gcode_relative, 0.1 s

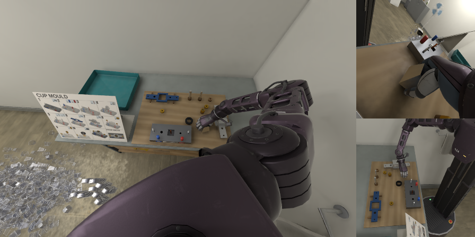R 297 -317 31, 0 0 -100, 21 98 0, 45, tips 14 10 105, 18 67 105, 3 67 105, -11 67 102, -23 62 92. Base. Head -28 62. Camera 107 -34 722, 42 -22 -88, -47 -88 0

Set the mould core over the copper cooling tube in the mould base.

G91 G1 X0.5 Y-0.1 Z5.6 A0.0 B0.0 C0.0 S30.3
